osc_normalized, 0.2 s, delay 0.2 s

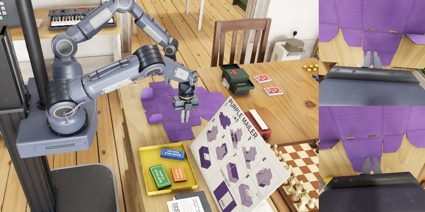R 571 -84 812, 0 -10 -100, 100 2 -1, 9. L 569 235 814, 0 9 -100, -100 -1 0, 7. Base. Camera 189 -1141 1764, 19 76 -62, 98 -21 3

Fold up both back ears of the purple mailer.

[0.085, -0.030, -0.025, -0.011, 0.006, 0.000, 0.83, 0.081, 0.031, -0.026, 0.010, 0.004, 0.001, 0.84, 0.000, 0.000, 0.000]
